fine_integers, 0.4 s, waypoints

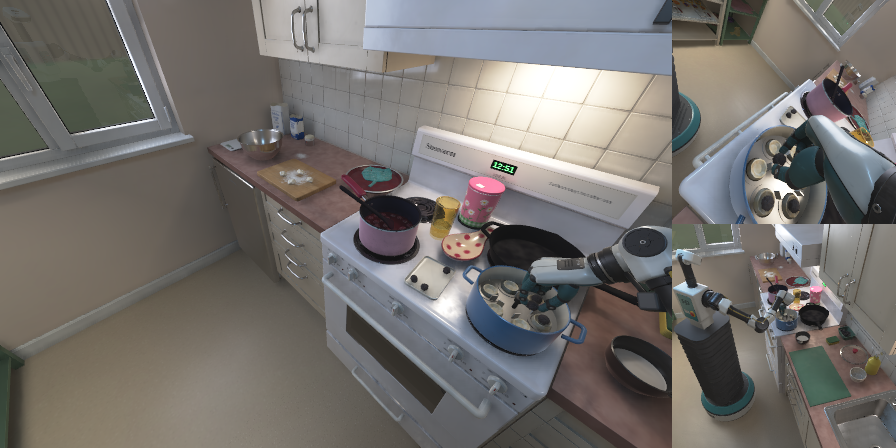R 440 -430 1066, 0 -1 -100, 50 86 -1, 8, tips 16 31 125, 15 64 126, 7 44 68, -10 41 61, -21 40 55. Base. Head 2 38. Camera 76 -4 1565, 79 3 -62, 3 -100 0
44034,-43020,106575,8207,30312,-183,789,1559,3093,12503,1497,6372,12616,660,4392,6843,-960,4129,6097,-2143,4030,5519,0,0,0,344,6641

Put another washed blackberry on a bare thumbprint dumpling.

43544,-43465,106595,8023,30363,-95,0,1659,3593,12303,1640,5695,12413,649,4395,6905,-967,4144,6085,-2117,4029,5508,12,4,-4,350,6636
